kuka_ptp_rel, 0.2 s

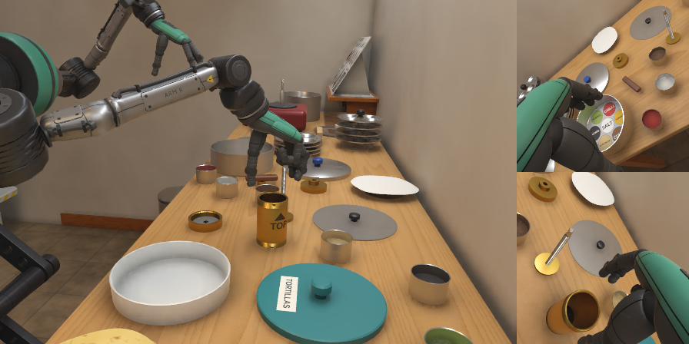R joints 91 4 -66 55 63 -68 11, 656 77 139, 0 0 -100, 81 59 0, 80, tips 15 -1 124, 24 94 126, 6 94 125, -10 40 66, -22 39 59. L joints -34 77 86 120 92 -98 18, 358 426 296, 0 0 -100, -100 0 0, 96, tips 15 12 123, 21 -106 124, 4 -106 125, -13 -107 122, -28 -104 102. Torso joints 233. Base. Camera 712 -647 384, -11 94 -31, 99 12 2

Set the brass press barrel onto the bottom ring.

R: PTP_REL {A1 -2.50, A2 1.40, A3 -0.56, A4 2.50, A5 -1.49, A6 2.00, A7 1.09}
